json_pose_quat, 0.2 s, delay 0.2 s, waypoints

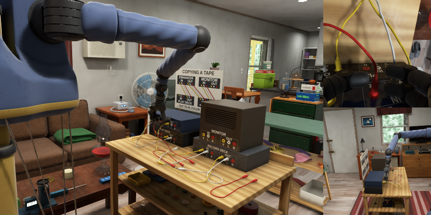R 863 -5 921, 20 25 -95, 19 94 28, 23, tips 0 -24 158, 15 21 160, -15 22 160. Base. Camera -413 -1041 1319, 77 61 -18, 62 -78 3
{"arm": {"position": [0.863, -0.005, 0.921], "rotation": [0.085, 0.106, 0.982, 0.134], "gripper": 0.023, "thumb": [0.000, -0.024, 0.158], "index": [0.015, 0.021, 0.160], "middle": [-0.015, 0.022, 0.160]}, "base": [0.000, 0.000, 0.000]}

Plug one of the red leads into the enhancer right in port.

{"arm": {"position": [0.831, -0.041, 0.951], "rotation": [0.083, 0.103, 0.982, 0.136], "gripper": 0.025, "thumb": [0.000, -0.025, 0.159], "index": [0.015, 0.021, 0.161]}}
